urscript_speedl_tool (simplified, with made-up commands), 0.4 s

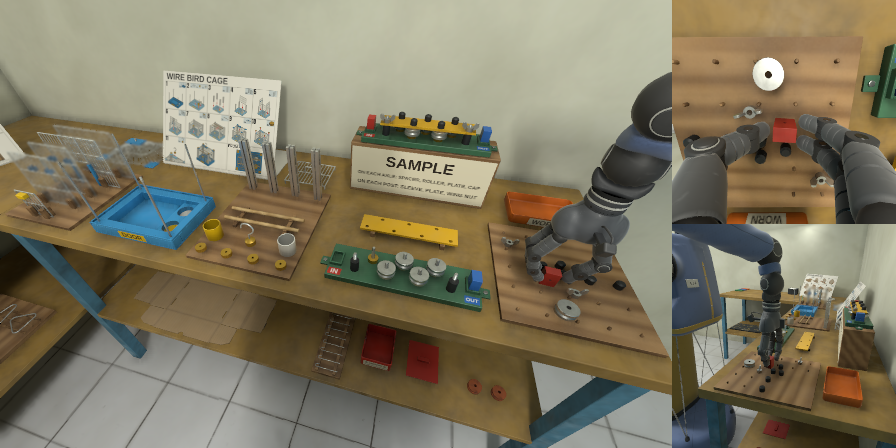R 458 506 411, 0 100 0, -94 0 33, 36, tips 0 -30 177, 15 28 178, -15 28 178. Camera 544, 0 67 75, 100 1 0

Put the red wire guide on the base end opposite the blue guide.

speedl(in_tool([0.000, 0.000, 0.000, 0.00, 0.00, 0.00]), a=5)
rq_move(221)
set_thumb([0.000, 0.022, -0.001])
set_index([0.000, -0.025, 0.000])
set_middle([0.000, -0.022, -0.001])
